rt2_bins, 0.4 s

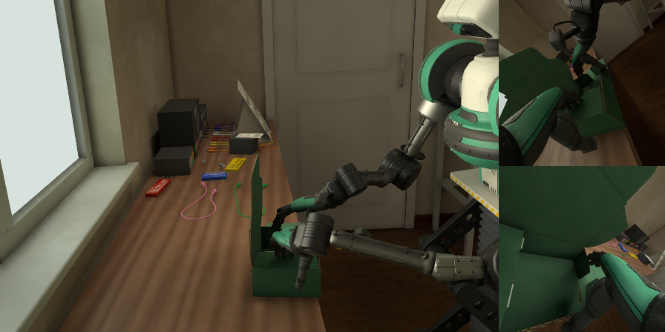R 470 -75 815, 15 -9 -98, 78 -61 17, 96, tips 17 -24 116, 20 120 116, 4 117 118, -12 120 114, -28 116 94. L 497 113 833, 15 -29 -94, -15 94 -32, 78, tips 15 -1 125, 21 -95 126, 4 -91 125, -12 -92 121, -28 -99 105. Base. Camera 572 1081 1371, 1 -96 -30, -100 0 -5

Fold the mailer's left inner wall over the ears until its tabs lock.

0 128 128 128 128 128 128 0 127 128 128 128 127 128 128 129 128 128 128 128 128 128 128 136 118 121 116 114 85 75 128 125 128 128 131 128 128 133 128 128 133 128 128 129 129 128 128 128
